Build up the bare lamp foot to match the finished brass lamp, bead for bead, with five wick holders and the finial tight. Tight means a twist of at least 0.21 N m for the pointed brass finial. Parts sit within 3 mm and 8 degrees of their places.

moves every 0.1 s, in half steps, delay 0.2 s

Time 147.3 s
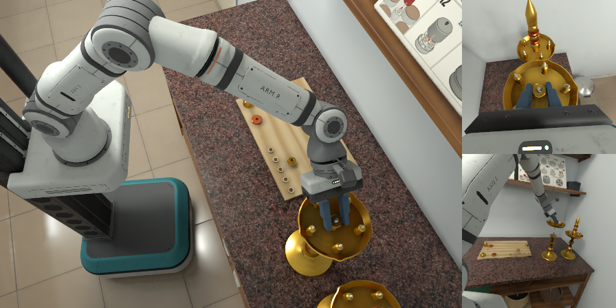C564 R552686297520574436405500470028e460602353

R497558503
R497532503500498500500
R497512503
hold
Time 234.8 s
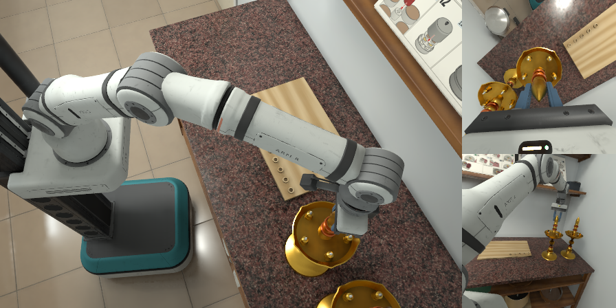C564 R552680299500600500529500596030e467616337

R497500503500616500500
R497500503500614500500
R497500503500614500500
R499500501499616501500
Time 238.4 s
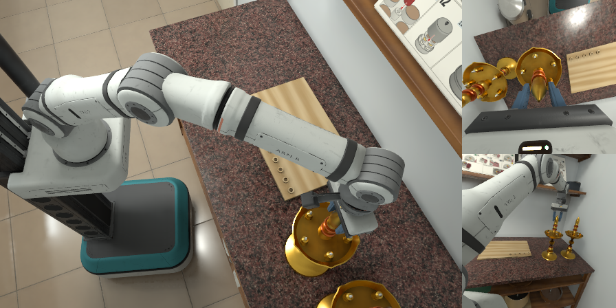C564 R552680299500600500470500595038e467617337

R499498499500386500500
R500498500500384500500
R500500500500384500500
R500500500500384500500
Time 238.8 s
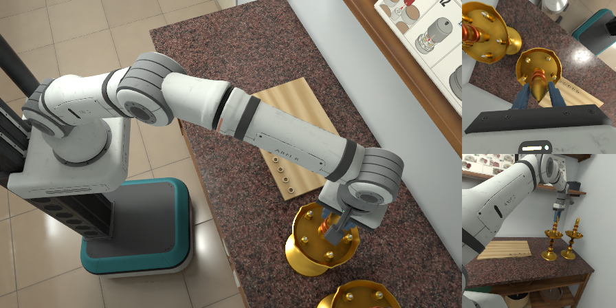C564 R551680299500600500410500544038e467616337

R499500501501400499481
R499500501500476500500
R500498500500558500500
R500498500500604500500
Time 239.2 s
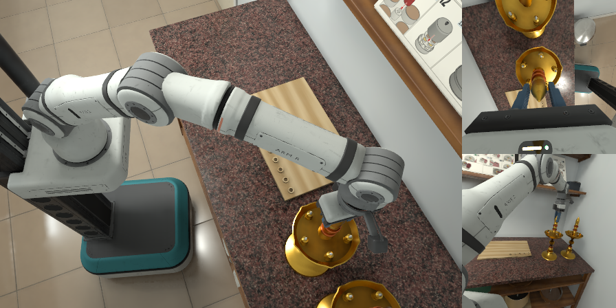C564 R551680299500600500406500467038e467616337

R499498499500614500500
R499498499500616500500
R499498499499614501500
R499500499499614501500
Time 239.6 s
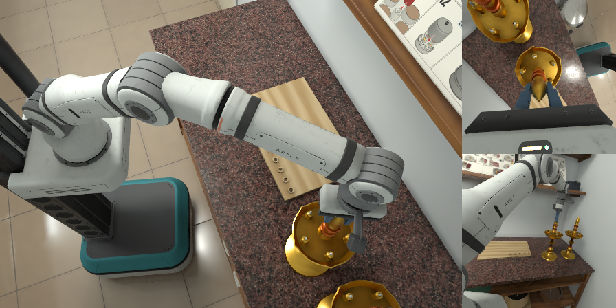C564 R552680299500600500402500522030e467616337

R497500500499614501500
R497498500500614500500
R497498500500614500500
R497498500499614501500
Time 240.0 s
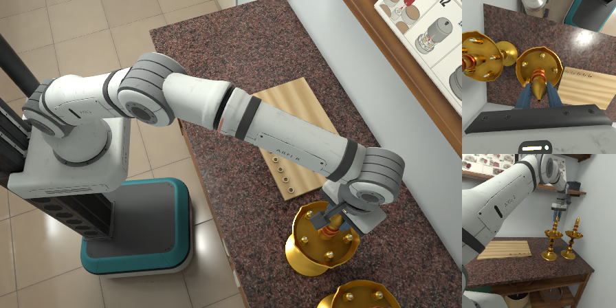C564 R552680299500600500449500586030e467617337

R496498502499614501500
R496498502499614501500
R496498502500614500500
R496500502499614501500
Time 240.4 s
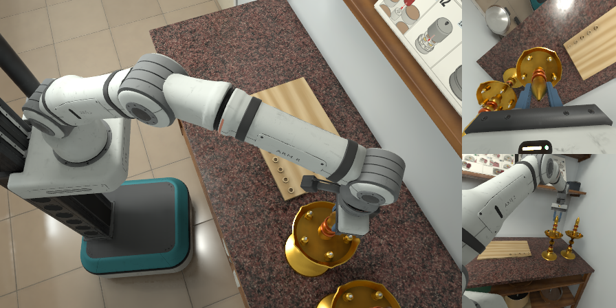C564 R552680299500600500527500596030e467617336

R497500503499614501500
R497500503499614501500
R497500503499614501500
R497500503499614501500
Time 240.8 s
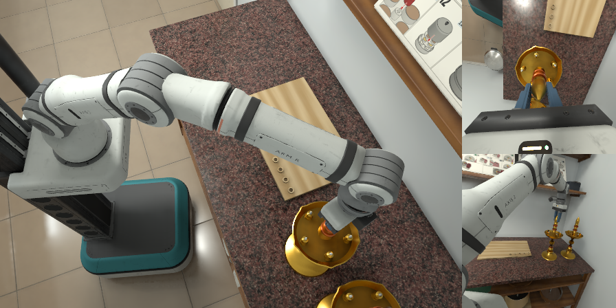C564 R552680299500600500588500547030e467617336

R499498504500614500500
R499498504501614501500
R499498504500614500500
R500500503500616500500
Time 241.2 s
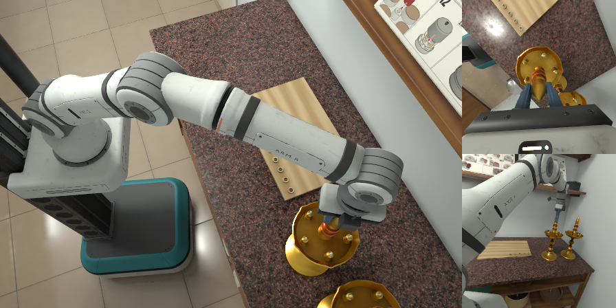C564 R551681299500600500595500469030e467616337

R500500503500616500500
R500500503500614500500
R500500503500606500500
R501500501500570500500
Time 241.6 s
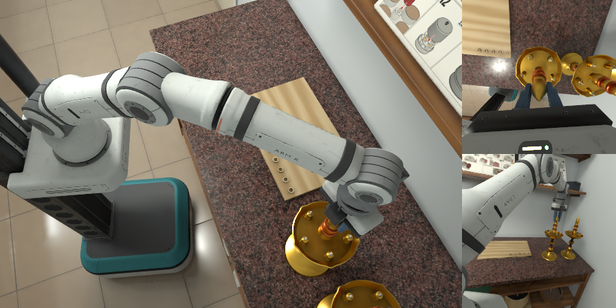C564 R551681299500600500543500410030e467616337

R501498501500530500500
hold
hold
R500498500500502500526
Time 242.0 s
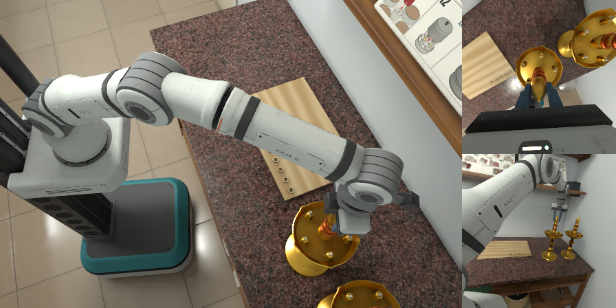C564 R551681299500600500495500400031e467616337

hold
hold
hold
hold
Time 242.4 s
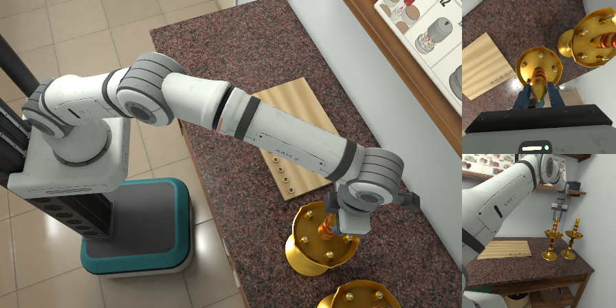C564 R551680299500600500493500400040e467616337

R499500501
R499500501500500500514
R500494500
R499484499
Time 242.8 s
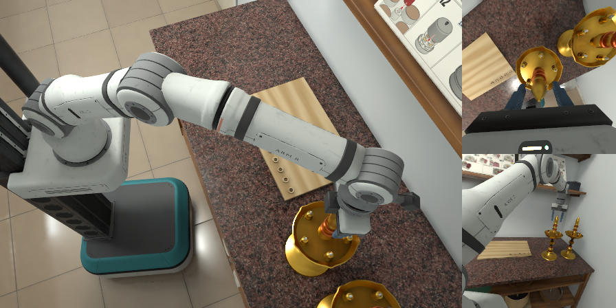C564 R551680299500600500493500400056e467616337

R497470497
R497458497
R496446496
R491440492
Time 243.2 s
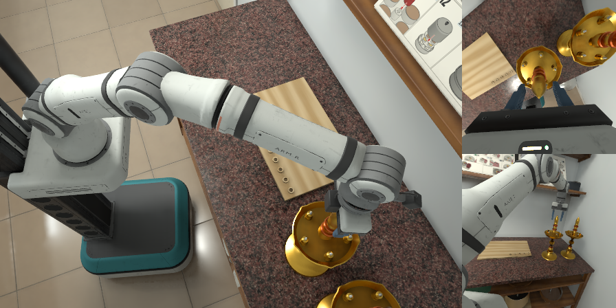C564 R551678299500600500493500400056e467616337

R484440482
R472446471
R457456458
R446462447
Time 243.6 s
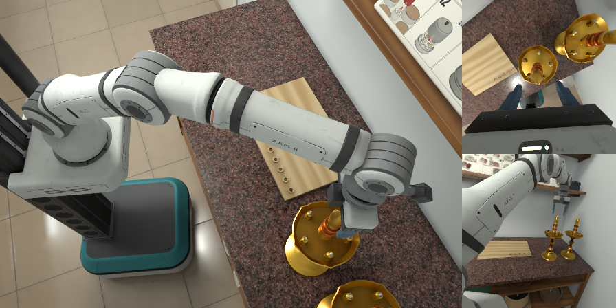C564 R549666297500600500493500400070e465615336

R437468439
R434472436
R440476441
R450478451
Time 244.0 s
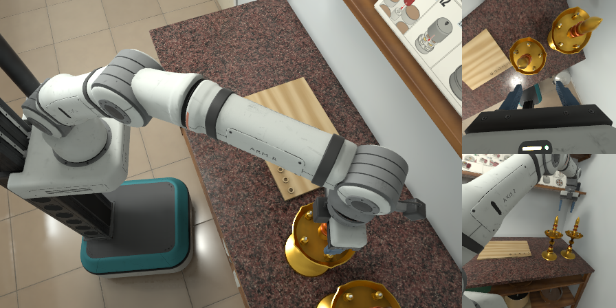C564 R539658287500600500493500400070e459610332

R465484465
R478490477
R488496489
hold
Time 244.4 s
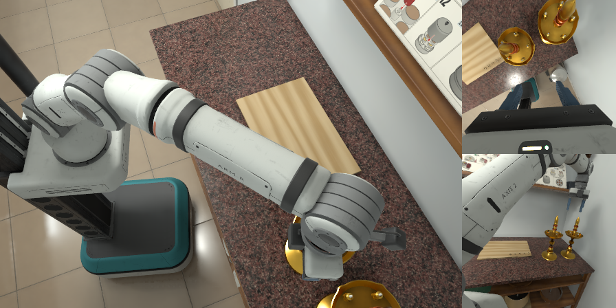C564 R529654277500600500493500400070e453606328

hold
hold
hold
hold
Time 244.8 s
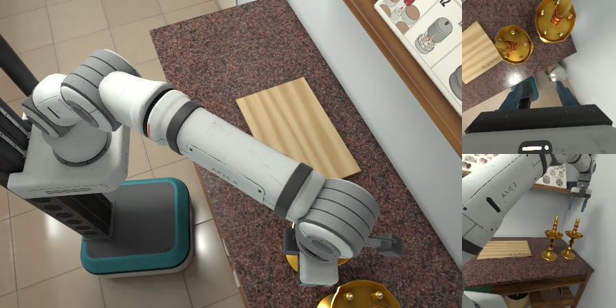C564 R527653276500600500493500400070e452605328

hold
hold
hold
hold
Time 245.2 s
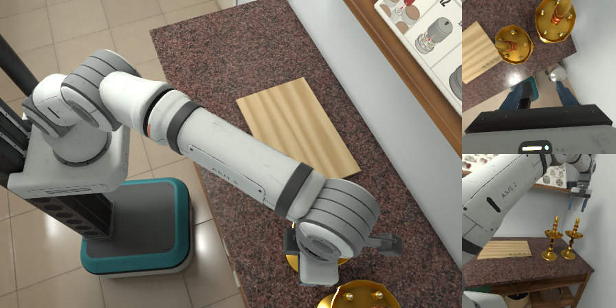C564 R527653276500600500493500400070e452605328

hold
hold
hold
hold
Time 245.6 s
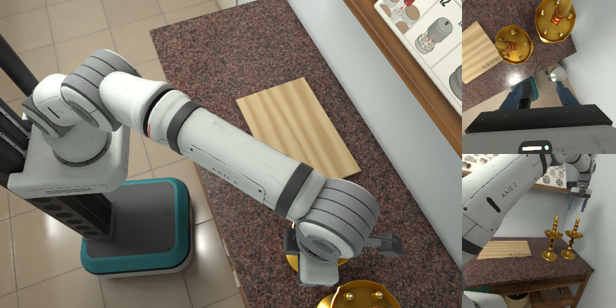C564 R527653276500600500493500400070e452605328

done
